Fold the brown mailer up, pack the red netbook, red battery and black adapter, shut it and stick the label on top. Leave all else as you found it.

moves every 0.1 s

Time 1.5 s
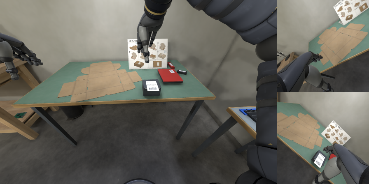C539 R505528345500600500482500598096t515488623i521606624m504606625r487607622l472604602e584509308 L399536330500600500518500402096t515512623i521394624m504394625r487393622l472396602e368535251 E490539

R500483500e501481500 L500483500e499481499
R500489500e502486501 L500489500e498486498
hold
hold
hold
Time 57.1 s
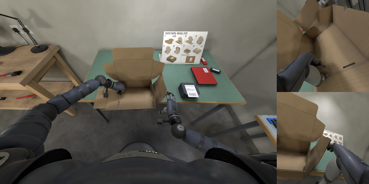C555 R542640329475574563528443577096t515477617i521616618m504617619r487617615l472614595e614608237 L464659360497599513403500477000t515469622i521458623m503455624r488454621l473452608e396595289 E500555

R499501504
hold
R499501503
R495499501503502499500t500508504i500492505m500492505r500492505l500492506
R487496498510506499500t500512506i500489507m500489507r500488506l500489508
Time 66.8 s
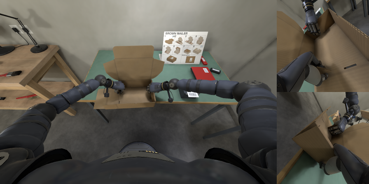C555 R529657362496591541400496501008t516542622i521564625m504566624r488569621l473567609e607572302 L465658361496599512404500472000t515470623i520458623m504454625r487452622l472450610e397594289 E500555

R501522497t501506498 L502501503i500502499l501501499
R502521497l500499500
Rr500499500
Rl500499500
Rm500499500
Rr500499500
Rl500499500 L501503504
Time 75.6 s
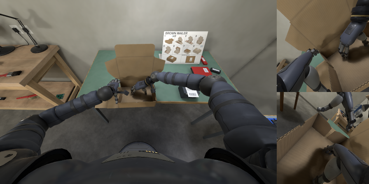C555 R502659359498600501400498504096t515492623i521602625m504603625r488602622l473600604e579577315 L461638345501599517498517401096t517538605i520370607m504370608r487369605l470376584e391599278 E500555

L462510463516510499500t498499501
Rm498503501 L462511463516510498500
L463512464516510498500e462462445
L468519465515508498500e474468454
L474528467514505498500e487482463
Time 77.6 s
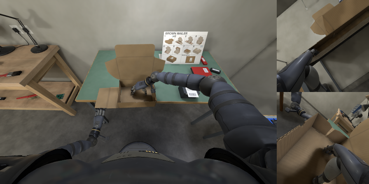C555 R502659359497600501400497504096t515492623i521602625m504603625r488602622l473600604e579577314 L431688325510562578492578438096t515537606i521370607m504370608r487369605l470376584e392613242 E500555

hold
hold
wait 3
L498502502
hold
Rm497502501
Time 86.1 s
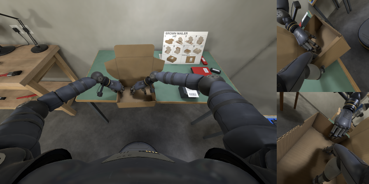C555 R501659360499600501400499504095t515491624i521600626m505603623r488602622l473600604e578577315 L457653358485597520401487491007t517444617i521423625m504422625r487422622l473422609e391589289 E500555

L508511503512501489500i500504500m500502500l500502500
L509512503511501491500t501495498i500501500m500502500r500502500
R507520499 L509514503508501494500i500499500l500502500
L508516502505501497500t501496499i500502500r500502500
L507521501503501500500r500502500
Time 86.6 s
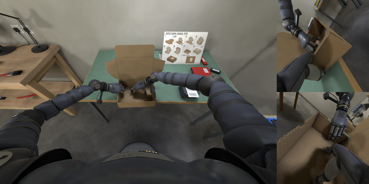C555 R502660360499600501400499504095t514491624i521600626m504603623r488602622l473600604e579577316 L460655360501592540400504492011t516453621i521427625m504426625r487426622l473425609e389593282 E500555

L507526501502500501500t500494498
L505526500502500502500r500502500
Lr500502500
hold
R506520500 L501522501
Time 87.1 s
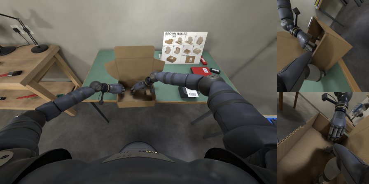C555 R502659360499600501400499505095t514492624i521600626m504603623r488602622l473600604e579577316 L461657360500591541401504490016t514459623i521429625m504426625r487429621l473425609e389595282 E500555

Lr500499500e502503499
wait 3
Lr500501500
hold
hold
Lr500499500
hold
hold
Lr500501500
hold
hold
Lr500499500
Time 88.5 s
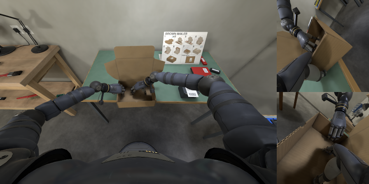C555 R501660360499600501400499505095t513492624i521600626m504603623r488602622l473600604e578577316 L461657360500591541401504490016t514458623i521429625m504426625r487428622l473425609e389594283 E500555

hold
hold
Lr500501500
hold
hold
Lr500499500
hold
hold
Lr500501500
hold
hold
Lr500499500
hold
hold
Lr500501500
hold
hold
Lr500499500
hold
hold
Lr500501500
hold
hold
Lr500499500
hold
hold
Lr500501500
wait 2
Lr500499500
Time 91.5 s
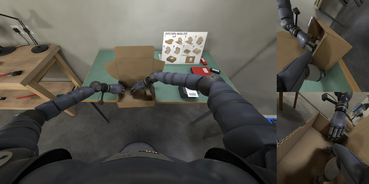C555 R501660360499600501400499505095t513492624i521600626m504603623r488602622l473600604e578577316 L461657360500591541401504490016t514458623i521429625m504426625r487429621l473425609e389594283 E500555

hold
hold
Lr500501500
hold
hold
Lr500499500
hold
hold
Lr500501500
hold
hold
Lr500499500
hold
hold
Lr500501500
hold
hold
Lr500499500
hold
hold
Lr500501500
hold
hold
Lr500499500
hold
hold
Lr500501500
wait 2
Lr500499500
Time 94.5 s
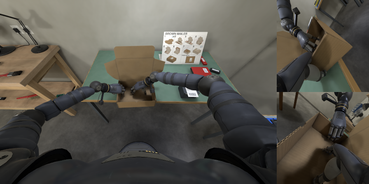C555 R501660360499600501400499505095t513492624i521600626m504603623r488602622l473600604e578577316 L461657360500591541401504490016t514458623i521429625m504426625r487428622l473425609e389594283 E500555

hold
hold
Lr500501500
hold
hold
Lr500499500
hold
hold
Lr500501500
hold
hold
Lr500499500
hold
hold
Lr500501500
hold
hold
Lr500499500
hold
hold
Lr500501500
Lr500501500
hold
Lr500499500
hold
hold
Lr500501500
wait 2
Lr500499500
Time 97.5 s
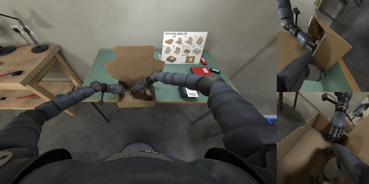C555 R501660360499600501400499505095t513492624i521600626m504603623r488602622l473600604e578577316 L461657360500591541401504490016t514458623i521429625m504426625r487428621l473425609e389594283 E500555

hold
hold
Lr500501500
hold
hold
Lr500499500
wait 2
Lr500501500
hold
R505518501 L501519501t503485494i500502499m500501500
R505510505 L499510501501501503500t504477489i500506498m500503499
R506502508499501499500 L498501501501501504500t504476489i500506498m500503499r500499500
R507498509501506499500 L498498501t504476489i500506499m500504499r500503499l500501500
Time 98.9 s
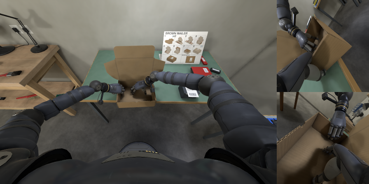C555 R502659360499600500400499505095t516492624i521601626m505605624r488602622l473600604e579576314 L460656358496592539400500490009t514455622i521434623m504429624r487429621l473425609e388592281 E500555

R507495507504512500500 L500496500503501501500l500502500
R506494503506516500500 Li499506499m500503500l500502500
R506495500506516501500 Lt503480491i499510498m500504500l500503500
R505496500505513501500 Lm500504499
R505499501504511501500 Lt504479490m500505499r501504499
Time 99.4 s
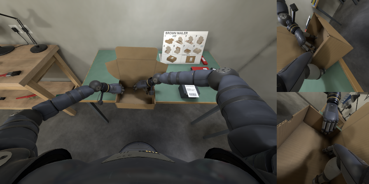C555 R505657362499600509404497529094t515492624i521600626m504602625r488602622l473600604e584566315 L459655358495591542400499491005t514452622i521433624m504430624r487429621l472428609e387592280 E500555

R503499502504510501500e495478506 L500501501500500499500t504478489i500510497
R502499499503509501500 Li500511497
R502499497503510501500l499502499 L500499499r500503500l500502500
R504498499504512501500
R507498509505512501500 L501500506
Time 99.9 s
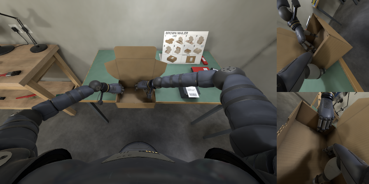C555 R507656361500599515410493544094t515492624i521600626m504602625r488602622l473601604e589568312 L460655358496591542400499491005t514452623i521433624m504431624r488429621l472429609e387592280 E500555

R506498521504509501500 L502501518500501499500r500504499
R504500529502506500500 L501501529500502499500
R501501533501504500500 L501501535500503499500
R501502535500503500500l498500500 L502500538
R502501536500502500500 L503499539500502499500r500502500l500502500
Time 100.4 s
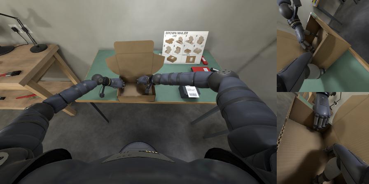C555 R509655376501598519417490555094t515492624i521600626m504602625r488602622l473602604e584569314 L460656373497591541400500494005t515452623i521433624m504431624r487431621l472430609e397593289 E500555

R503499536501502500500e474494510 L503499539500503500500
R503499537501503500500e480512503 L502500539501503500500
R502501533e482522499 L501500535501502499500r500503499l500499500
R502500529500501500500l499503499 L501500530
R501500519l499503498 L501499520
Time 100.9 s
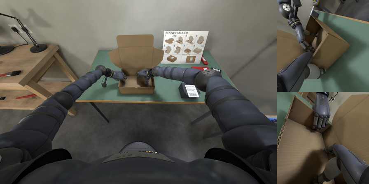C555 R510655394502598519419490558094t515492624i521600626m504602625r488602622l472600605e572573316 L461655392499591541400500497005t515452623i521433624m504431624r487431621l472431609e414591302 E500555

R500501508l499503498 L501500508501501500500
hold
Rl499504498 Lt502477489l500501500
Rl499504498
L500500499
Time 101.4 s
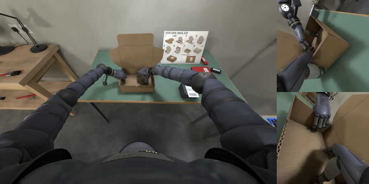C555 R510655396502598520419490558094t515492624i521600626m504602625r488602622l472604602e570575316 L461655395498591542400499498005t515452623i521433624m504431624r487431621l472431609e417590304 E500555

R501500500l499500500
R501499498l500499501
Rt501499500l500498501
R501500498l500497502
R501500499l500498501
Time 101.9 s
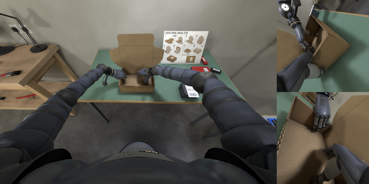C555 R510655396502598520419490558095t515491624i521600626m504602625r488602622l472602604e571575316 L461655395498591542400499498004t515451623i521433625m504431624r487431621l472431609e417590304 E500555

hold
hold
R498485487l500502499 L500499500500500498500t501488495i500506498m500502499r500501500
R498470475 L501499501t500501500i500501500m500501500r500500501
R500460473 L502497500501500498500t500501500i500498500m500498500r500499500l500498500
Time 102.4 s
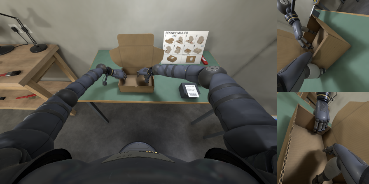C555 R510649391502598520419490558095t516491624i521600626m504602625r488602622l472601604e577565317 L461655395499591541400500498006t515453624i521432624m504431624r487430622l472431609e417590304 E500555

R500458476t500501500e522456499 L503495499501500497500t500502500i500497500m500497500r500497500l500497500
R500455480e520463497 L502491500t500501499i500495500m500495500r500496499l500496500
R500458482e518469495 L502484499500500498500t500512500i500491501m500492501r500492500l500493500e497499500
R499474489 L501471495498497498500t500528500i500485501m500486501r500487500l500487500e481491497
R500491496 L500460491496494498500t500526500i500490500m500490500r500491500l500491500
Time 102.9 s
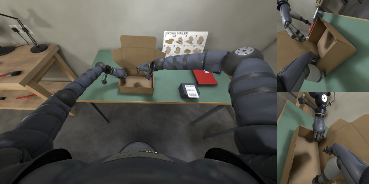C555 R510629382502598520419489558094t516492624i521600626m504602625r488603622l472602604e586548316 L463648394502591541400504496031t515467624i521422625m504421625r487421622l473421609e413589303 E500555

R500500498 L498453486495492497500t500517500i500497500m500497500r500497500l500498500
L498453484494491497500t500506500i500503500m500503500r500503500l500503500
L498470489496493498500i500505500m500506500r500505500
R500500500 L500489496i500504500m500505500
hold
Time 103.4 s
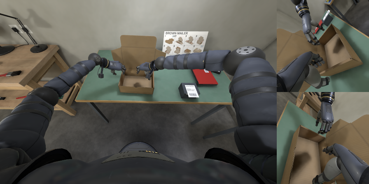C555 R510628381502598520419490558094t516492624i521600626m504602625r488602622l472602604e586548316 L462630389501594535402507484047t515484624i521422625m504421625r487421622l473420609e402582301 E500555

hold
hold
hold
L500499499
L500498498
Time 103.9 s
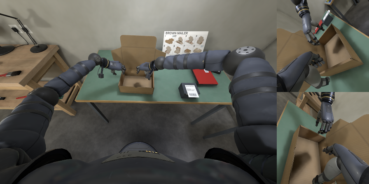C555 R510629381502598520419490558094t516492624i521600626m504602625r488603622l472602604e586548316 L462630388501594534402507484046t515484624i521422625m504423625r487422622l473420609e402582301 E500555

R500500500
L500499499
hold
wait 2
L502499500500500499500
L507497499501501496500
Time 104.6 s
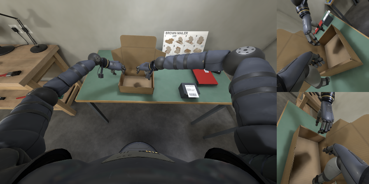C555 R510629381502598520419490558094t516492624i521600626m504602625r488602622l472602604e586548316 L462630388501594535402507484046t515484624i521422625m504423625r487422622l473420609e401582300 E500555

L513494498504502493500
L519490497506502489500
R500499499 L524484496508502484500e496510492
L527478495510502481500e495511490
L526472495511500478500e495514487
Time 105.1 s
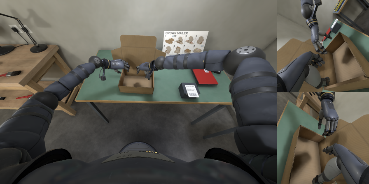C555 R510628381502598520419490558094t516492624i521600626m504602625r488602622l472602604e586548316 L472624387521588543405528489046t515484624i521422625m504423625r487422622l473420609e400586297 E500555

L523466495512497475500e495517484
R500500500 L516460496513493474500e494518481
L507457496512489474500e493519479
L496457497510485474500e493520477
L485461498508482475500e493520474
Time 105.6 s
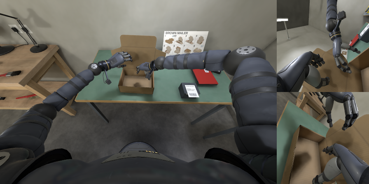C555 R510628381502598520419490558094t516492624i521600626m504602625r488602622l472602604e586548316 L481600385549556567432573488046t515484624i521422625m504423625r487422622l473420609e396595287 E500555

L474467498504479477500e493519472
L466477496499476480500e493518471
L461489493494475484500e493516469
L460500488490477488500e494515469
L462512483485480493500e494513468
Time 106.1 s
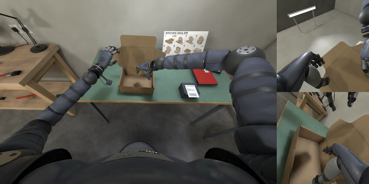C555 R510628381502598520419490558094t516492624i521600626m504602625r488602622l472602604e586548316 L465589384535545582466588467046t515484624i521422625m504423625r487422622l473420609e392604272 E500555

L466521477481483497500e493510469
L473527470478487500500e493507470
L481531463476491502500e493506472
L488532458476496504500e494504473
L494530455477501505500e494502475
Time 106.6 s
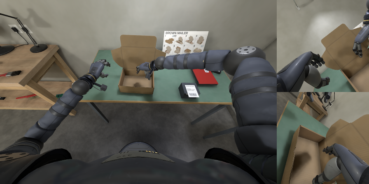C555 R510628381502598520419490558094t516492624i521600626m504602625r488602622l472602604e586548316 L449605365517576563481565427046t515484624i521422625m504423625r487422622l473420609e388607256 E500555

L498526454478504506500e494500478
L501523454480506507500e495499481
L502519457483507506500e495498484
L503514462486508505500e496498487
L503510469488507504500e497498491
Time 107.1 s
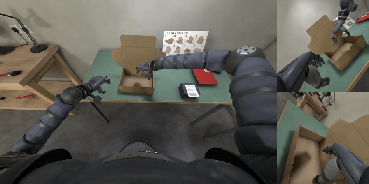C555 R510628381502598520419490558094t516492624i521600626m504602625r488602622l472602604e586548316 L449617341513594533466535413046t515484624i521422625m504423625r487422622l473420609e386607245 E500555

L502507477491506504500e498498494
L501504485495504502500e499499496
L501502493498502501500e499499498
hold
hold
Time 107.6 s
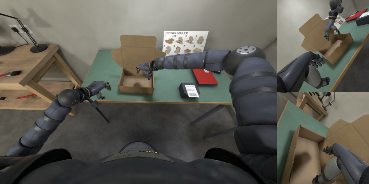C555 R510628381502598520419490558094t516492624i521600626m504602625r488603622l472602604e586548316 L450620333511597524459526412046t515484624i521422625m504423625r487422622l473420609e385607243 E500555

hold
R517497487500505501500 L504502515501507503500
R535493474500510503500 L507504530502514506500
R544491470500512504500 L509505537503517507500
R544492469499512503500 L511505536503517507500
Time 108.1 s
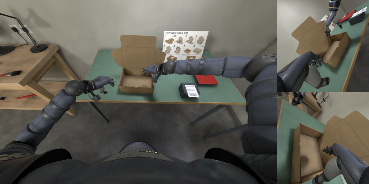C555 R522626373501598520427487567094t516492624i521600626m504602625r488603622l472602604e602549308 L452621343508597525444525421046t515484624i521422625m504423625r487422622l473420609e385605254 E500555

R541492468499511503500 L509505536503517507500
R540492469499511502500e539501465 L507505536504518506500
R540492469499511502500e536498463 L507506536504518506500
R541492469499511503500 L508506535504517507500
R542493469498512503500 L509506535503517507500
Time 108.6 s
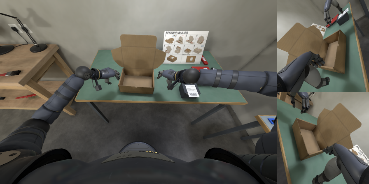C555 R544621356500598519443484581094t516492624i521600626m504602625r488603622l472602604e623550288 L456624363504596528419520445046t515484624i521422625m504423625r487422622l473420609e391601274 E500555

R542492469499512503500 L509505536503517507500
R541492469499511502500 L508505536504517507500
R541492469499511502500 L507506536504517507500
R541492469499511503500 L507506536504517507500
R542492469499511503500 L508506533503517507500
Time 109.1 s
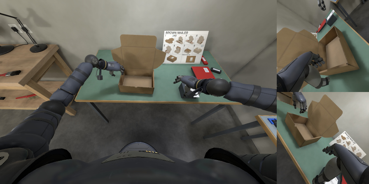C555 R566616339499598518463483591094t516492624i521600626m504602625r488603622l472602604e637551260 L461627382502595533404511474046t515484624i521422625m504423625r487422622l473420609e404596293 E500555

R542492469499511503500 L505503520502511505500
R541492469499512502500
R540492469499512502500
R537491471499511502500 L498500499
R524495482
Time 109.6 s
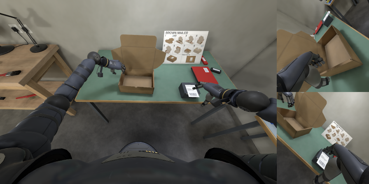C555 R588612323498598517484483597094t516492624i521600626m504602625r488603622l472602604e639550227 L462628388501594534401507484046t515484624i521422625m504423625r487422622l473420609e409593298 E500555

R509499494500502501500
hold
hold
hold
hold
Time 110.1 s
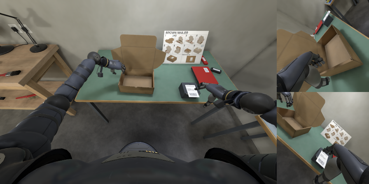C555 R590611321497598517486482597094t516492624i521600626m504602625r488603622l472602604e638550223 L462628388501594534402507484046t515484624i521422625m504423625r487422622l473420609e408593298 E500555

L500499499
hold
hold
hold
hold
hold
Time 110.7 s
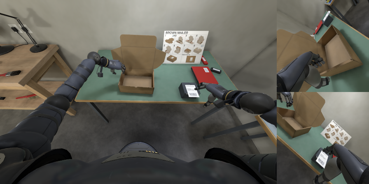C555 R590611322497598517486482597094t516492624i521600626m504602625r488603622l472602604e638550224 L462628388501594534402507484046t515484624i521422625m504423625r487422622l473420609e408593298 E500555

B500500496
B500500489
B500500479
B500500471
R501500499 L502499499 B500500463
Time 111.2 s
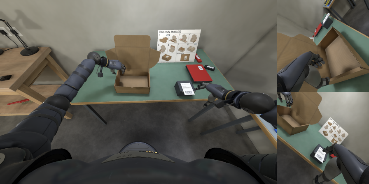C555 R590611321497598517486482597094t516492624i521600626m504602625r488603622l472602604e638550225 L462628388501594534402507484046t515484624i521422625m504423625r487422622l473420609e407593297 E500555

B500500456
R501500499 B500500449
B500500443
L501500500 B500500437
B500500432
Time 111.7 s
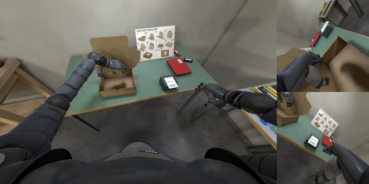C555 R590611321497598517486482597094t516492624i521600626m504602625r488603622l472602604e638550223 L462628387501594534402507484046t515484624i521422625m504423625r487422622l473420609e409593298 E500555

B500500427
B500500423
B500500420
B500500418
R500500499 B500500416
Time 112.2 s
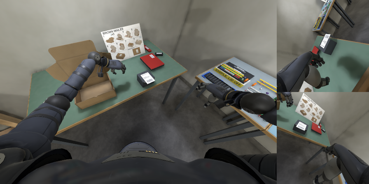C555 R590611321497598517486482597094t516492624i521600626m504602625r488603622l472602604e638550227 L462628388501594534402507484046t515484624i521422625m504423625r487422622l473420609e406593295 E500555

B500500416
B500500416
B500500417
L500500500 B500500418
B500500421
